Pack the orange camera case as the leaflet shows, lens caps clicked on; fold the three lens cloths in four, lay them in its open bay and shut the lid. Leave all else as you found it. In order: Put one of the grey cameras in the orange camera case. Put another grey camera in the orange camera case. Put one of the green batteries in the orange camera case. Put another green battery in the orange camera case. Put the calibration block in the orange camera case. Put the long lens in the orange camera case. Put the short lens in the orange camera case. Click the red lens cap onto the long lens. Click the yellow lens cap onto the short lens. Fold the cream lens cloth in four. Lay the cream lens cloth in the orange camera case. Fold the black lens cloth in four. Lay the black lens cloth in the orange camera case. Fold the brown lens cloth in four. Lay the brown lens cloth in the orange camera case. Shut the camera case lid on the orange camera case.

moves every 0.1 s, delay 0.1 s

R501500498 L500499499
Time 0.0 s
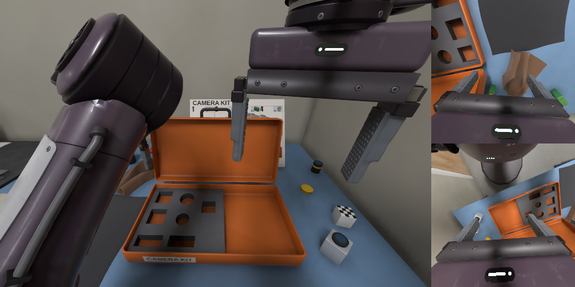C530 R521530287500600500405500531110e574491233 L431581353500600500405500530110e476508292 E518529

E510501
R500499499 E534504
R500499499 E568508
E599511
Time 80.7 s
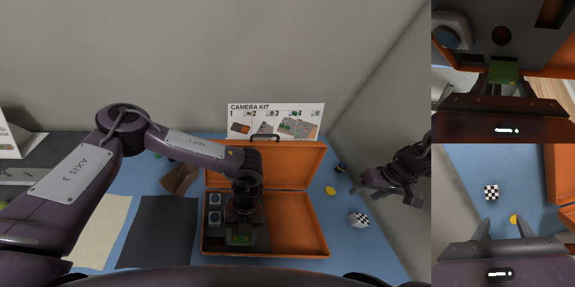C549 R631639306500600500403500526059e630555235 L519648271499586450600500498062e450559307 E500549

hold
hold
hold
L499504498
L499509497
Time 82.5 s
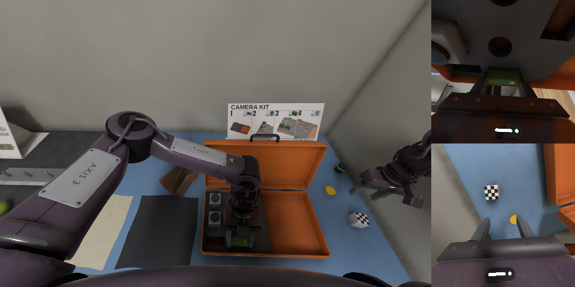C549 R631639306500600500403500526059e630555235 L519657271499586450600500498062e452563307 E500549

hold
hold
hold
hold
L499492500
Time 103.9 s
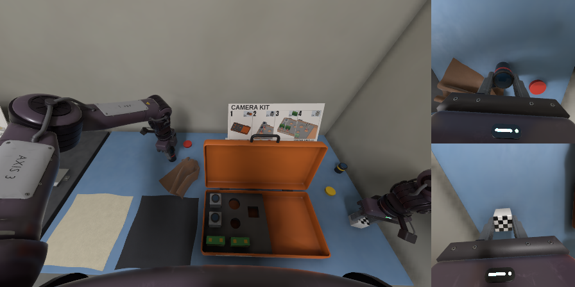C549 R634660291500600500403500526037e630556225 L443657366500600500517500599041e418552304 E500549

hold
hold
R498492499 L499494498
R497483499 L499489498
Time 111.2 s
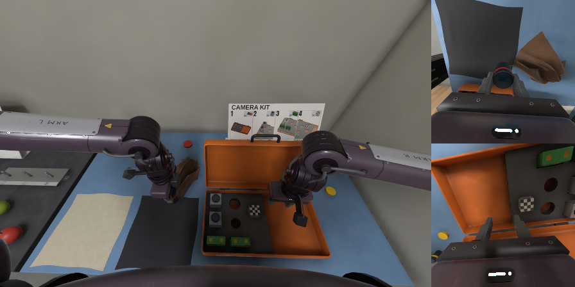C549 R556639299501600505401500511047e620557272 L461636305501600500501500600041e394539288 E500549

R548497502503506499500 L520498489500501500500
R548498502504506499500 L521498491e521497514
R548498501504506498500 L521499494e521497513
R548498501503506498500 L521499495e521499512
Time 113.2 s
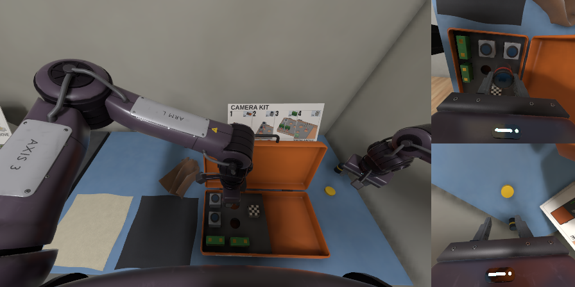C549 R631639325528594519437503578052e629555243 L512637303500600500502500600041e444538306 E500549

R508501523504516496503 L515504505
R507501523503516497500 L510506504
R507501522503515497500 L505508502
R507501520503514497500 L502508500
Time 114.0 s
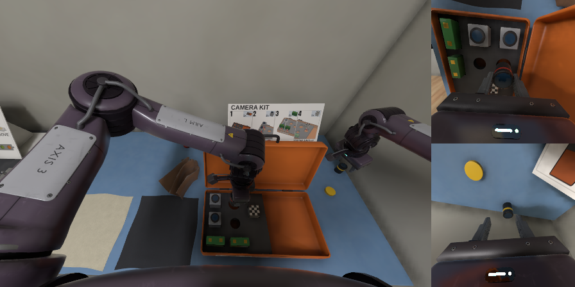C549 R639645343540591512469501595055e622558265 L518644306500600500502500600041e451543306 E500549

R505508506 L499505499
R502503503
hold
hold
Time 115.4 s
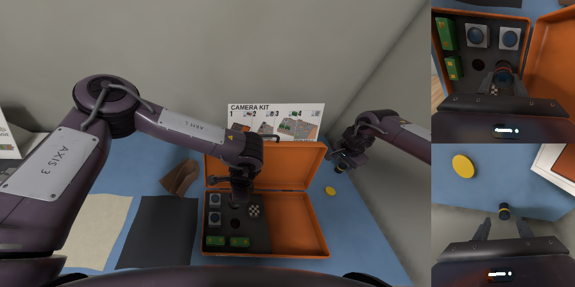C549 R641648346540591513469501595055e621559268 L518647306500600500502500600041e451544307 E500549

R510513503 L499511499
R511514504 L499511499
R510515503 L499511499
R508515502 L499511499
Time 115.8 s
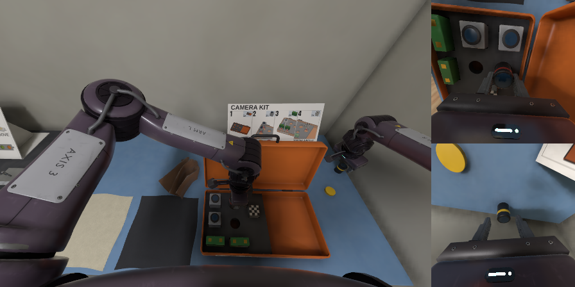C549 R645654348540591513469500595054e620561269 L518652306500600500502500600041e452546307 E500549

R506513502 L499509499
R504509501 L499508498
R501504500
hold
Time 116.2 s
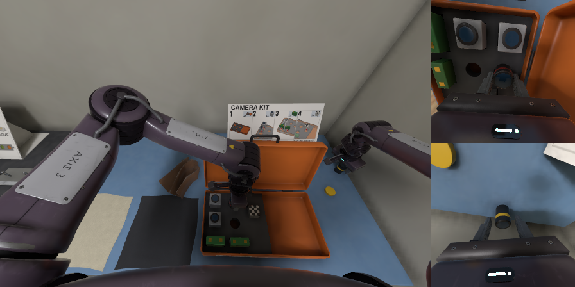C549 R648660349540591513469500595052e618564272 L518655306500600500502500600041e453549307 E500549

R499499499 L499503499500500500500
hold
R499499499500500500460 L498503499500500500510
R499499499500500500460 L498502499500500500508
R499499499500500500460 L498501499
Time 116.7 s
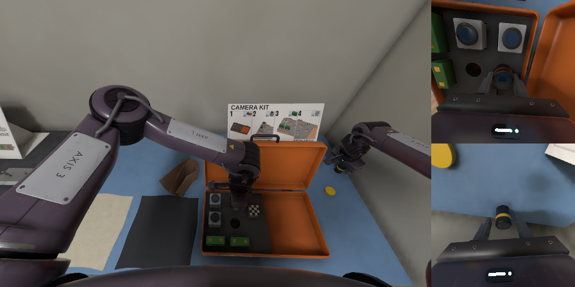C549 R648660349540591513469500595052e618564272 L518655306500600500501500600041e453549307 E500549

R499498499
R499498499500500500460
hold
hold
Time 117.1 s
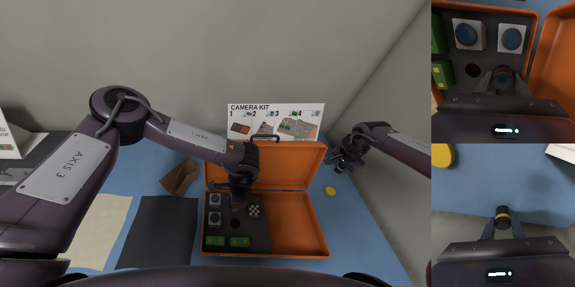C549 R648660349540591513469500595033e618564272 L518656306500600500501500600049e453549307 E500549

hold
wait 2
R495491497 L499494498
R492483496 L499489497
R490476495 L499485496
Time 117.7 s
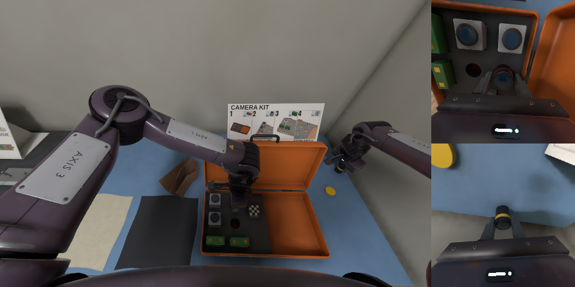C549 R648659348540591513469500595033e618564271 L518655305500600500502500600049e453549307 E500549

R488472494 L498482496
R487472493e503488497 L498480496
R488475491e503489496 L497479496
R489480489499495500500e505494490 L494480496
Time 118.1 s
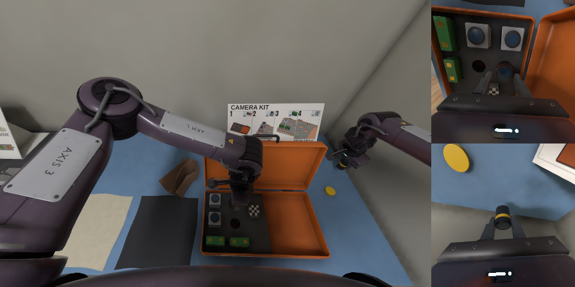C549 R642646346540591513469500595033e622558266 L517646304500600500502500600049e450543307 E500549

R489487485498490501500 L490483496
R489493481497487502500 L484487496500499500500
R490495480497485502500 L478490496500498500500e481491499
R490497479498484503500 L473493496500497500500
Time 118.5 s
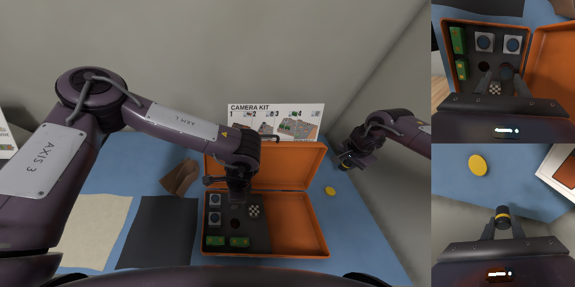C549 R638642341537592516457502590033e625557259 L513640303500600500501500600049e445540306 E500549

R490497478498484503500 L471495496500497500500
R490497478497484502500 L468498496500497500500
R490498478497484502500 L467499496500497500500
R490498478497484503500 L466499496500497500500
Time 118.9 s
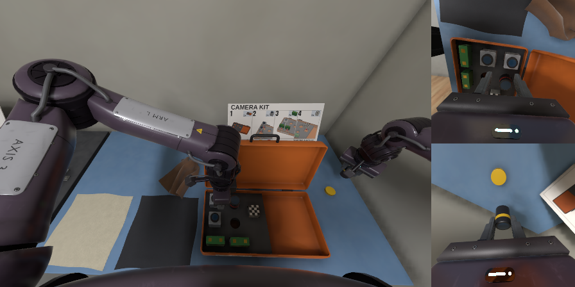C549 R634641331528594521433503574033e629555244 L499638302500600500496500600049e430538305 E500549

R490497478497484503500 L467499496500497500500e471496493
R490497478497484502500 L467499496500497500500
R490498478498484502500 L467499497500497500500
R490498477498484502500 L466499497500497500500
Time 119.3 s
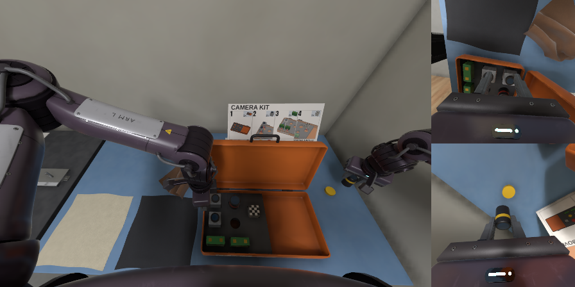C549 R630640321519596523417503555033e630554234 L485637300501600500491500600049e415537301 E500549

R490497477497485502500 L467499497500497501500
R489497478497485503500 L470499500500497501500
R488497480497484503500 L473500503500497500500e479499487
R487498483497484502500 L476501505500496500500e479497487
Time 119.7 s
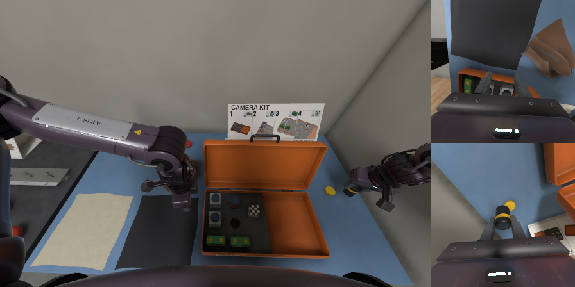C549 R627640313511597523407502536033e630553227 L473637300500600500487500599049e406537297 E500549

R485498485497484502500 L479500507500495499500
R482498487498484501500 L481500510501494499500
R480498489499484500500 L483501512501493499503
R477499492498484499500e501502500 L486501515501491499500
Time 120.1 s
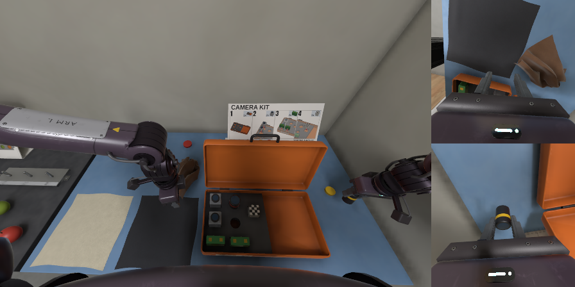C549 R619639306502598520400501508033e629552221 L463638305501600501478499598049e395537289 E500549

R476499494498484499500e502504506 L490502518502490498504
R475499496498484499500 L494502522502489498500
R474499497499484499500 L496502524502489498503
R474499496499484500500 L497502525502490498500
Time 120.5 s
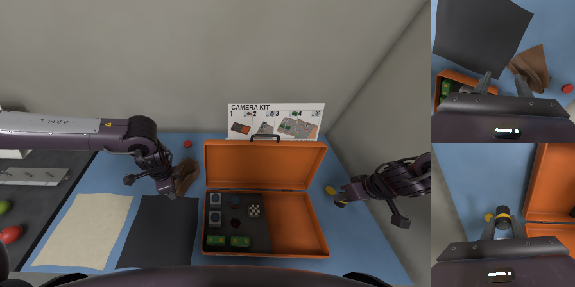C549 R609639304499598518401502483033e630553223 L459639314504600503463498593055e393539288 E500549

R474499496499484500500 L498502526502489498500
R474499496498484499500 L499502526503489498500
R474499496498484499500 L499502526503490498504e505501505
R473499496499484500500 L499502527502490497500e505502505
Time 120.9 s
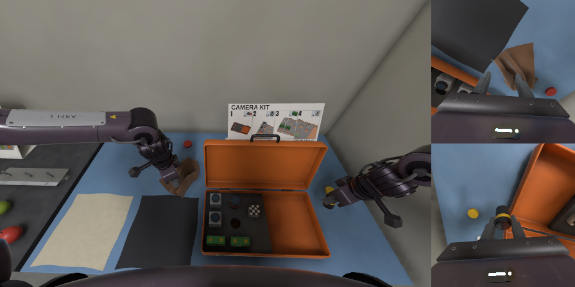C549 R597639302496599515409502459033e630553228 L459640326506600508448497585058e395540290 E500549

R474499496499484500500 L498502527502489497500e507504506
R474499496498484499500 L498502526502489498500
R474498496499484499500 L498502526502489498500
R474499496499484499500 L499502527503489498500
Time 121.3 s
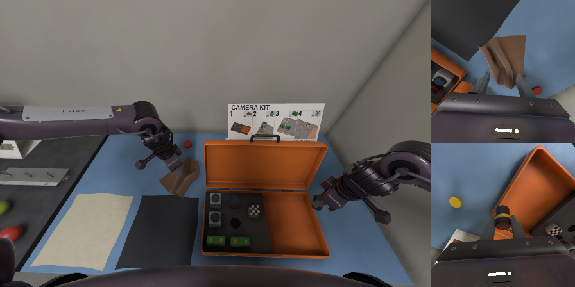C549 R587639301493599512420502440033e630554233 L458641337508599511436497577059e397541291 E500549

R474499496498483499500 L499502526503490498504
R474499496498483499500 L499502526502490497500
R474499496499484500500 L498502527502489497506
R472499495499484500500 L498502527502489498500e513503509
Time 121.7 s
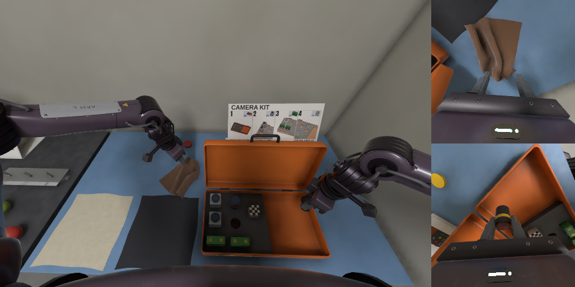C549 R576639300492599507438501421033e630555242 L458642349509598515424497565062e400544294 E500549

R470499494499484500500 L499501527502489498500
R468499494500485502500 L499502526503490498500
R466499493500485505500e495500521 L499503525503490498500
R464499492501486507500 L499502525502490498500
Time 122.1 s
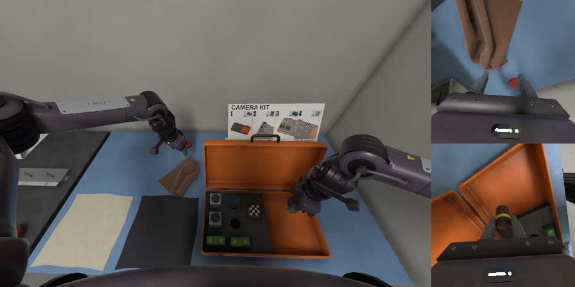C549 R563639298490599504459500409033e628557252 L458644361509598519414498552065e405546297 E500549

R462499492501486508500 L499502524502490498503
R461500491501486508500 L499503521502492498500
R460499490501486508500 L500505518501494499500
R459499490501486509500 L501507516501496499500
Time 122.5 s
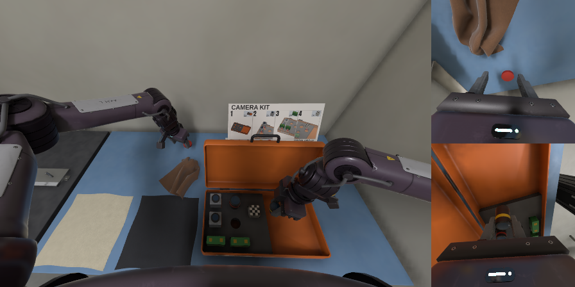C549 R547639294478598502480497402033e625558260 L457645372509597523408499539065e410550300 E500549

R459499490501486509500 L501507515501497499500
R460499490501486509500 L501508514
R461499490502487508500 L502508513
R466502491501488507500e487507521 L502510512
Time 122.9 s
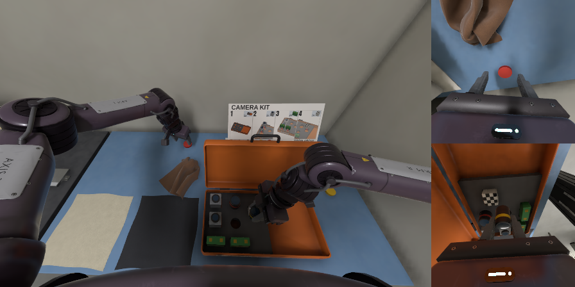C549 R529639290465594497503498400033e621561269 L458649380509597524406500534065e417553303 E500549

R474505493501490506500e489505516 L502510512
R484511496501494504500 L501510510
R493517497 L501508509
R498517498 L502506507
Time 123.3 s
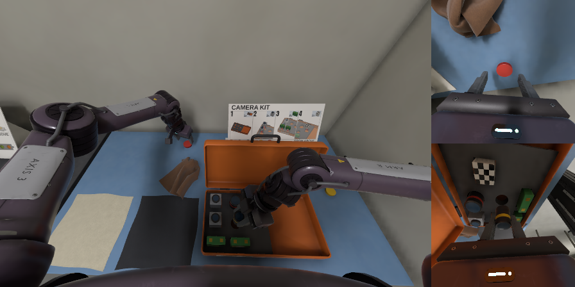C549 R517643287458590493518500402033e616565276 L459654386509597524406500534068e426558305 E500549

R500513498 L502504505
R500506499
hold
hold
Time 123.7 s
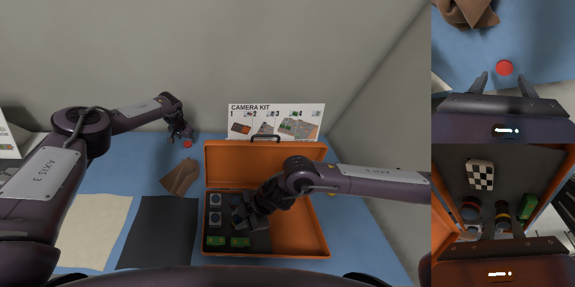C549 R516648287458590493518500402033e615567276 L460656389509597524406500534068e429560306 E500549

hold
R500500499
hold
hold
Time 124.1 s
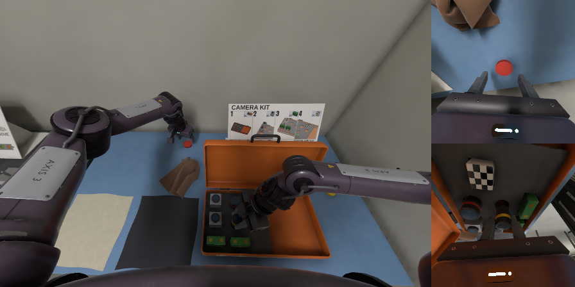C549 R516648287458590493518500402033e616567276 L460656389509597524406500534068e429560306 E500549

hold
hold
R499504499 L499504499
R499509500 L500510500500500500497
R499511500 L500513501
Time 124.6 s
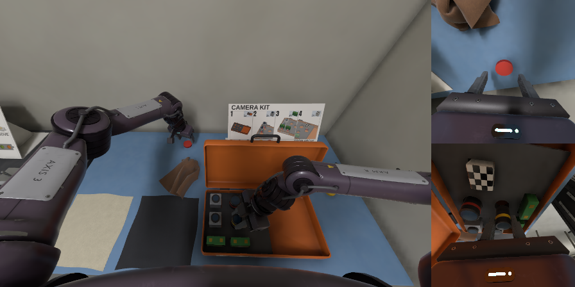C549 R516649287458590493517500402033e615568276 L460657389509597524406500534068e429561306 E500549

R500511499 L500512502
R500511499 L499511501
R499511499 L500509499501500500500
R499510499 L499508498
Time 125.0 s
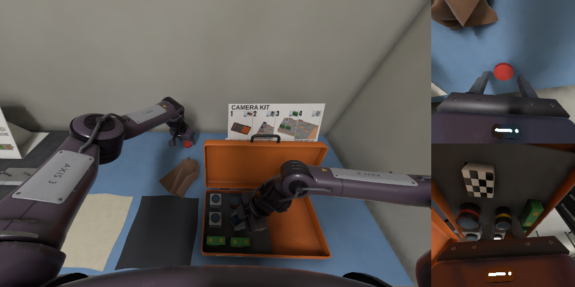C549 R516655287458590493518500402033e615570276 L460663390509597524406500534065e434565306 E500549

R499508499 L499506499
R500504498
L500501498
hold
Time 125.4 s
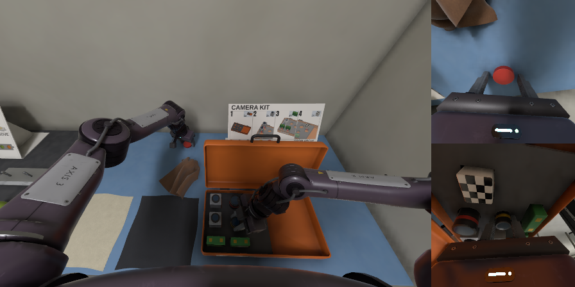C549 R516658288458590493517500402033e614572276 L460666391509597525406500534065e436568306 E500549

R500502499 L499499497
hold
hold
R500500499500500500510 L499499498500500500460
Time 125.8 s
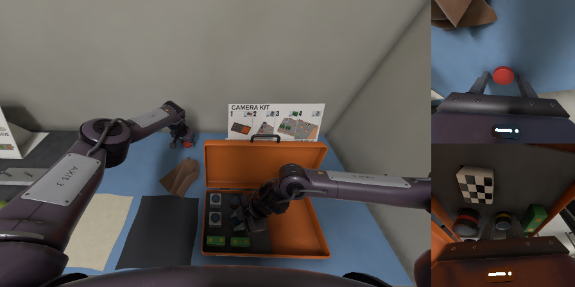C549 R516658288458590493517500402033e614572276 L460666391509596525406500534065e436568306 E500549

R500499499 L499499498500500500460
L499499497500500500460
hold
hold
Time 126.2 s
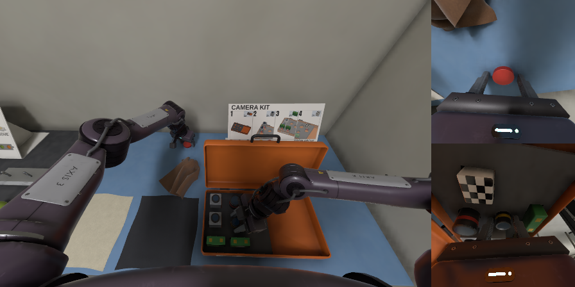C549 R516658288458590493517500402043e614572276 L460666390509597525406500534065e436568306 E500549

hold
R499499499
hold
L500499498500500500460
L500499498500500500460
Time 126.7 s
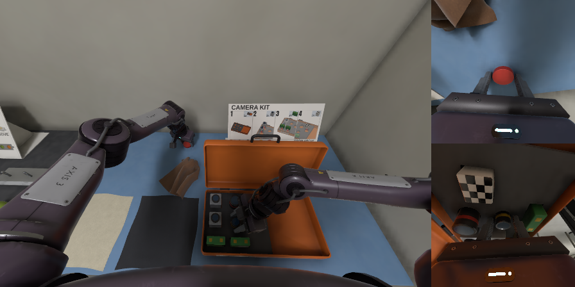C549 R516658288458590493517500402043e614572276 L460666391509597525406500534048e436568306 E500549

L499499497500500500490
L499499497500500500490
L499499497500500500490
hold
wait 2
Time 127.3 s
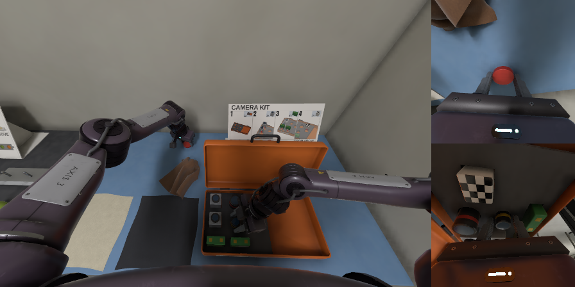C549 R516658288458590493517500402043e614572276 L460666391509597524406500534047e436568306 E500549

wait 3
R500500499
L499499497
R500500499
hold
hold
R500493499 L499491496
R501486499 L499482495e491486501
R502481499 L499474494e488481501
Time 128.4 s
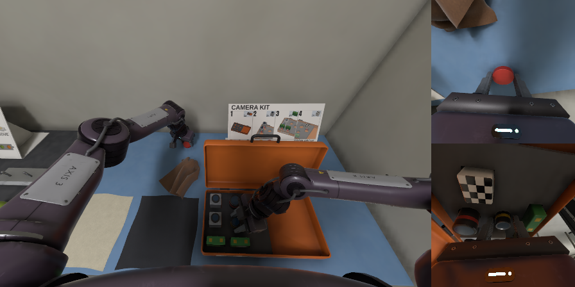C549 R516657288458590493517500402043e614571276 L460665390509597524406500534047e435567306 E500549

R503478499 L499469491e485478500
R507477500500501498500 L498469487500502500500
R513480502500502497500 L497473481500505500500
R520484504500503496500 L496480472500510500500
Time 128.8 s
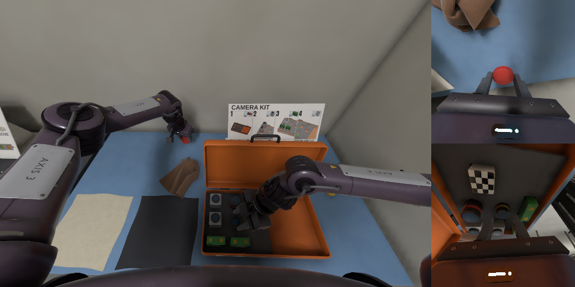C549 R519648288459591493517500401043e617567274 L460652387509596525406500535047e425556305 E500549

R527488504500504494500 L495487463499514500500
R533493506500505493500e510486486 L495491458499516499500
R538497507500506492500 L495492456500517499500
R540497508501506491500 L495492456500517500500e472489483
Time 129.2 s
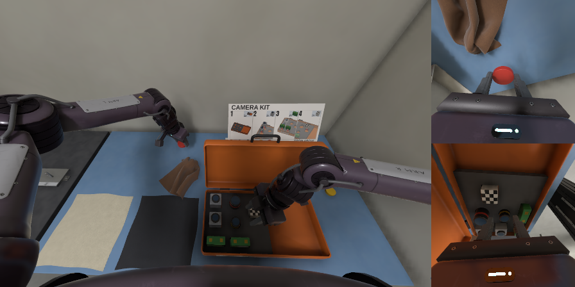C549 R531642290466594495511499401043e622561268 L458646372514596522415500553047e409549299 E500549

R541497508501506491500 L495493456499516500500e476488483
R542498508500506491500 L497494455499516500500
R541498507500507491500 L499495455499517501500
R541498507501507491500 L501495454499517502500
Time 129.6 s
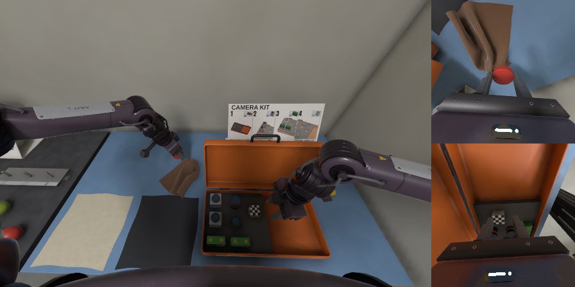C549 R549641295478598499501499400043e626557259 L456643353519596518431500572047e396544291 E500549

R541499507501507491503 L503496453499516502500
R541499506500508493500 L505497452499516502500e490495489
R540499505499509495506 L506497452498517502500e491493490
R540500504499511497500 L506498451498517502500e492496491
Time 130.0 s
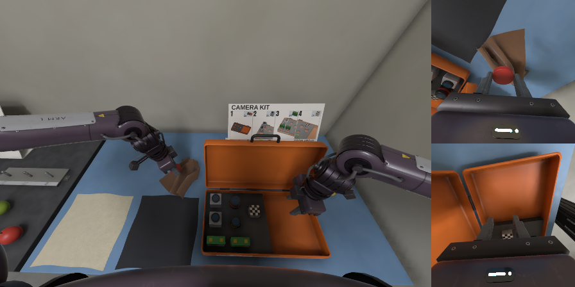C549 R567641298490600501489500401045e629556251 L458641333520597513452499588047e389542284 E500549

R540500504500511498500 L506498452499516502500e495498493
R540500503500511498500 L509498455499516502500e499497498
R539500503499512498506 L512498460499516502500
R539500504499512498500 L518498467499514502500
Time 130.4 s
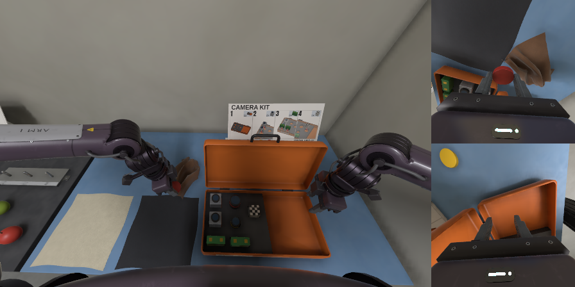C549 R586641300494600501473500404049e630555241 L461640312519598506476499597047e386541281 E500549

R540500504500511498500 L525498475499511501500
R540501503500511497500 L533499483499507499500
R539501503499511497505 L539499490500504498500e530498526
R536501507499511498500 L543499497500503498500e537498528
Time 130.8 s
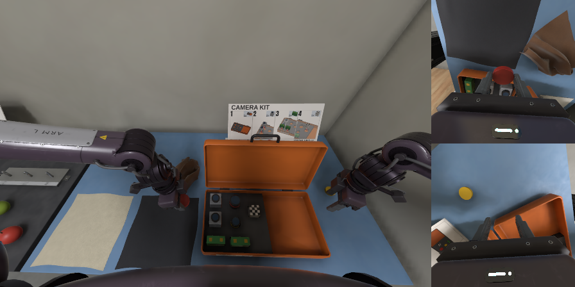C549 R603641302497600501456500410055e630554235 L472639301519598501493500600047e393540288 E500549

R532503512500511498500 L546498502500502497500e540501526
R526505518500511498500 L548498503500502497500e540503523
R520507523500511499500 L548499503500503497500e541504520
R514508526500509500500 L547499503500503497500e541505517
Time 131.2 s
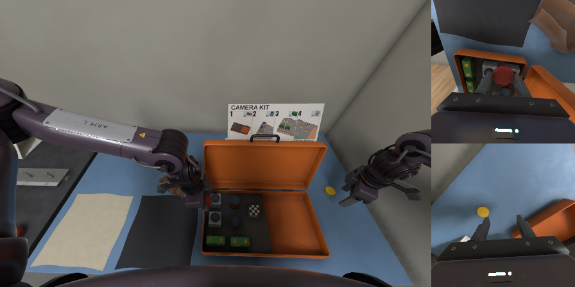C549 R618643308499600500441500419060e630554238 L493639301522598501497500600047e410540300 E500549

R510509525500508500500 L546498503501502497500e539506514
R507511521501507499500 L539500503501502498500e535505510
R505513515501505499500 L530502502500502498500e528505506
R502514509 L519507503
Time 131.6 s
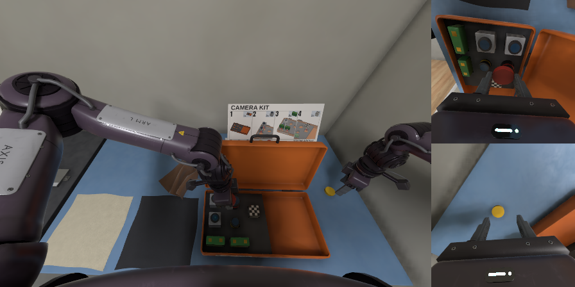C549 R623648319499600500431500428060e628556249 L513639302525597500501500600047e427542305 E500549

R500514504 L508512504
R499513501 L502513504
R498510499 L499511504
R499504499 L498507502
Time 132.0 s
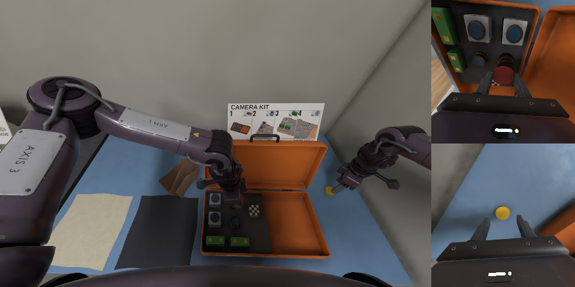C549 R624655322500600500430500429060e627558253 L519644305526597499502500600047e433546307 E500549

hold
R499499498
hold
R499499499
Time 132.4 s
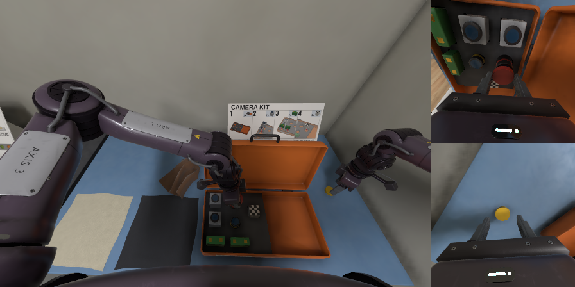C549 R624656322500600501430500429060e627558253 L519645305526597499501500600047e433546307 E500549

hold
L499499501
R499498500
L499499500
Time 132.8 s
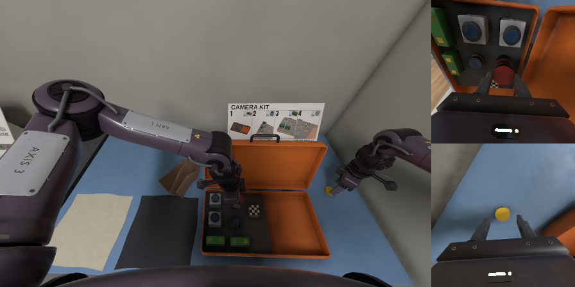C549 R624656322500600501430500429060e627558253 L519645306526597499501500600047e433546307 E500549

hold
hold
R499504499 L499504499
R499510499500501500496 L499508499
R500513499e497501509 L499508499
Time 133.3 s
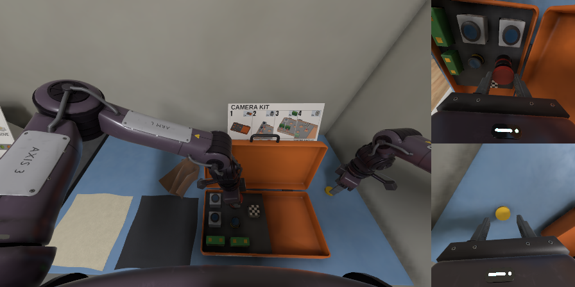C549 R624657322500600501430500429060e627559254 L519646306526597499501500600047e433547307 E500549

R500512499 L499506499
R499511499 L499505498
R499510499 L498506498
R499508499 L498508499
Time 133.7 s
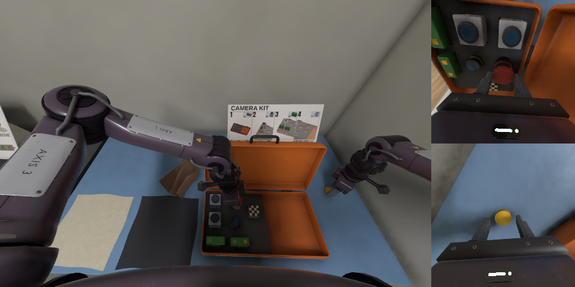C549 R625665322500600500429500429056e626561256 L519650306526597499501501600047e434550307 E500549

R499507499 L498508500
hold
hold
hold
